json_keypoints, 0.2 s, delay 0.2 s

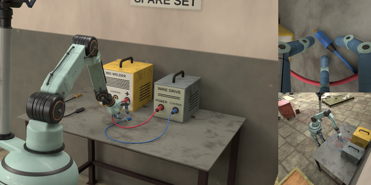R 636 119 34, 67 -11 -74, -73 12 -68, 44, tips 0 -30 146, 26 15 146, -26 15 146. Camera -904 -1107 840, 77 56 -32, 59 -80 2
{"arm": {"points": [555.9, 131.7, 122.6, 659.3, 115.3, 55.8, 613.1, 122.8, 12.8], "thumb": [0.0, -29.5, 146.5], "index": [26.1, 15.1, 146.4], "middle": [-25.7, 14.8, 146.4]}}

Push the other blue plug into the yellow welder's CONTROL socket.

{"arm": {"points": [556.5, 131.9, 103.9, 655.9, 116.2, 33.5, 617.9, 122.4, -2.1], "thumb": [0.0, -22.4, 146.5], "index": [20.6, 12.0, 146.2], "middle": [-20.4, 11.6, 146.4]}}
